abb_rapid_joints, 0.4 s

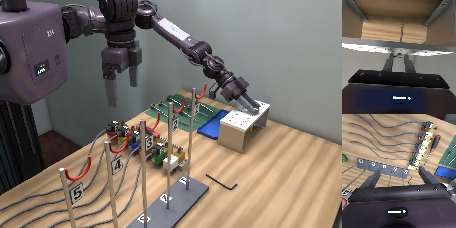R joints 151 21 -134 93 -74 54 148, 489 -157 301, 0 0 -100, 0 100 0, 110. L joints 98 36 -122 65 -10 -1 110, 809 214 117, 81 -29 -51, 34 94 0, 29. Torso joints 641. Base. Camera 796 -762 640, -25 82 -51, 95 30 2
T_ROB_R: MoveAbsJ [151.1,20.7,-133.6,93.3,-74.5,54.0,147.5], vmax, fine, tool0;
T_ROB_R: g_MoveTo 110.0;
T_ROB_L: MoveAbsJ [97.7,35.8,-121.8,65.0,-9.6,-0.7,109.9], vmax, fine, tool0;
T_ROB_L: g_MoveTo 28.7;
Set_torso [640.9];
Set_base [0.0,0.0,0.0];

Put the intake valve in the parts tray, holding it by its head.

T_ROB_R: MoveAbsJ [151.0,20.7,-133.6,93.2,-74.5,54.1,147.5], vmax, fine, tool0;
T_ROB_L: MoveAbsJ [105.8,37.2,-121.4,68.1,-15.8,1.1,111.8], vmax, fine, tool0;
T_ROB_L: g_MoveTo 0.0;
Set_base [0.1,0.0,0.0];
